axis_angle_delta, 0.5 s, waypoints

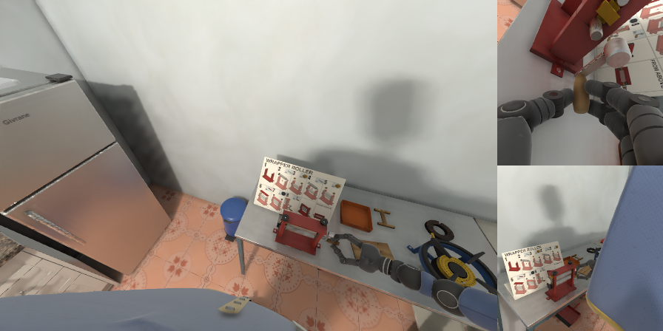R 577 -242 50, 35 79 -50, 80 3 60, 12, tips 0 -19 175, 15 15 177, -15 17 177. Camera 131 22 878, 66 28 -70, 38 -92 -1

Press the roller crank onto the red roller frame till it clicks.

position: -1.6 0.1 -0.5; rotation: 0.19 -0.85 -0.50 1.3; gripper: 0.0; thumb: 0.0 2.8 -1.4; index: 0.0 -2.0 -0.9; middle: 0.0 -2.5 -1.2
